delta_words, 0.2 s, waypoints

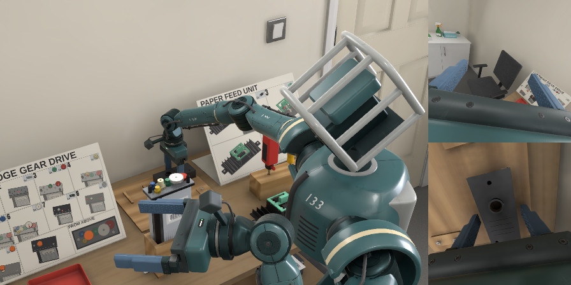R -141 1148 1699, -1 100 0, -54 -1 84, 73. L -122 586 706, -97 11 20, 19 -7 98, 110. Base. Camera 1184, 0 52 86, 100 0 0

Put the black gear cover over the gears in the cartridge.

R right 0 close 29 L right 0 B500500500
